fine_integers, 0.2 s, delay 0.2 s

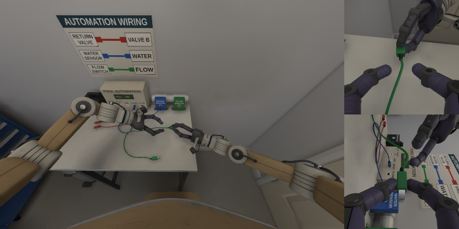R 430 -12 105, 43 90 0, 1 0 100, 8, tips 0 -13 146, 0 12 146. L 422 55 130, 14 -81 -58, -98 -18 0, 27, tips 0 22 146, 0 -22 146. Base. Head 0 49. Camera 95 0 592, 66 0 -75, 0 -100 0
43007,-1187,10470,4520,19776,19828,836,0,-1259,14577,0,1237,14621,42193,5518,12992,18093,-15159,9397,2722,0,2227,14561,0,-2156,14624,0,0,0,5,8492

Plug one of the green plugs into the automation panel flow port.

43004,-1201,10484,4544,19783,19825,0,0,-113,14072,0,-567,13816,42629,3676,12022,17897,-15220,9221,2673,0,2230,14560,0,-2162,14619,-14,1,4,-3,8492
